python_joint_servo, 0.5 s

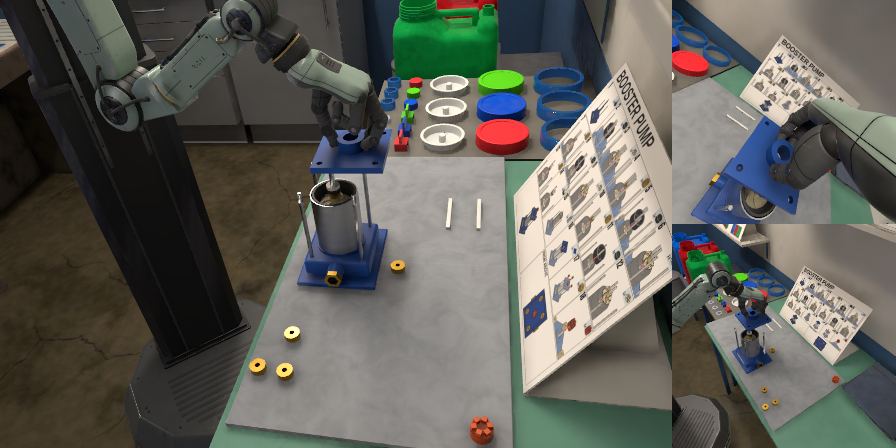R joints -38 2 123 7 -88 -9, 423 327 1070, 0 1 -100, 64 77 1, 37, tips 20 28 149, 32 83 150, 7 84 150, -13 51 67. Torso joints 825. Base. Camera 1186 -53 1548, -73 31 -61, 48 87 -13
arm.servo_j([-0.668, 0.037, 2.146, 0.124, -1.542, -0.165])
arm.gripper.move(0.037)
arm.move_thumb(0.020, 0.028, 0.149)
arm.move_index(0.032, 0.083, 0.150)
arm.move_middle(0.007, 0.084, 0.150)
arm.move_ring(-0.013, 0.051, 0.067)
torso.move(0.825)
base.move(0.000, 0.000, 0.000)

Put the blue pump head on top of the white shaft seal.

arm.servo_j([-0.575, -0.027, 2.228, 0.175, -1.578, -0.239])
arm.gripper.move(0.022)
arm.move_thumb(0.024, 0.065, 0.136)
arm.move_index(0.028, 0.065, 0.145)
arm.move_middle(0.007, 0.067, 0.143)
